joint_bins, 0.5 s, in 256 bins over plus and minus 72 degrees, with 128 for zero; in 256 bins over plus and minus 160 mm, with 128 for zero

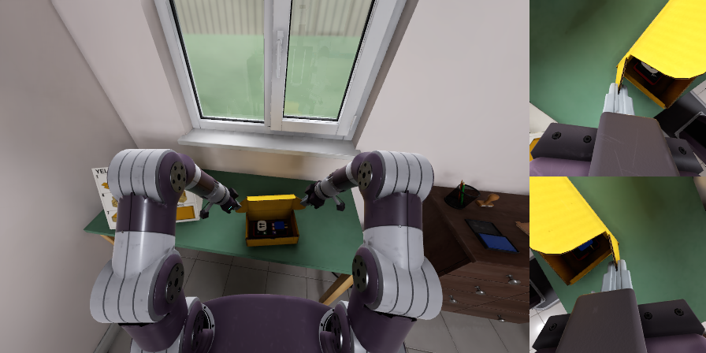R joints 7 23 19 101 48 31 -115, 505 -155 909, 28 35 -89, 91 -40 13, 2. L joints 2 15 24 109 57 21 -110, 477 135 908, 34 -29 -89, -81 -57 -12, 2. Torso joints 638. Base. Camera 25 2 1519, 72 2 -69, 3 -100 0

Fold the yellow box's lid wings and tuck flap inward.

108 105 149 143 227 85 116 0 108 107 160 119 190 94 140 0 128 128 128 128
